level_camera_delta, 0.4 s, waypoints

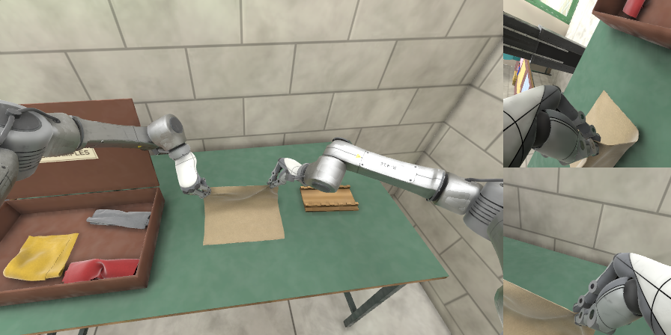R 72 566 519, -45 89 8, -13 -15 98, 0, tips 17 41 135, 26 49 134, 7 53 136, -11 47 60. L -155 570 483, 44 87 23, -13 -19 97, 0, tips 17 -44 135, 26 -54 136, 5 -48 134, -11 -46 60. Base. Camera 1511, 0 69 72, 100 0 0

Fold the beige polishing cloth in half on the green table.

R504516460505500500501t503525490i496493497m498488493r500499500 L504516463515500502500t503477490i497511495m501507496r500500500 B500500500
